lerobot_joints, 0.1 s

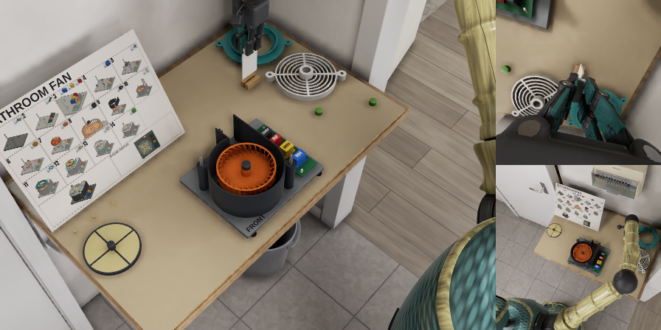R joints 138 43 12 82 -46 -61 -72, 793 -570 1016, 1 1 -100, 97 -26 1, 13. Torso joints 648. Base. Camera 242 423 2008, 29 -52 -80, -87 -49 0
{"j1.pos": 137.6, "j2.pos": 43.1, "j3.pos": 11.8, "j4.pos": 82.3, "j5.pos": -45.8, "j6.pos": -60.7, "j7.pos": -71.5, "grip.pos": 12, "t1.pos": 648.2, "forward.pos": 0.0, "left.pos": 0.0, "turn_left.pos": 0.0}

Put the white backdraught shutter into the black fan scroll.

{"j1.pos": 141.1, "j2.pos": 41.4, "j3.pos": 11.2, "j4.pos": 86.2, "j5.pos": -45.2, "j6.pos": -61.1, "j7.pos": -68.6, "grip.pos": 0, "t1.pos": 648.2, "forward.pos": 0.0, "left.pos": 0.0, "turn_left.pos": 0.0}
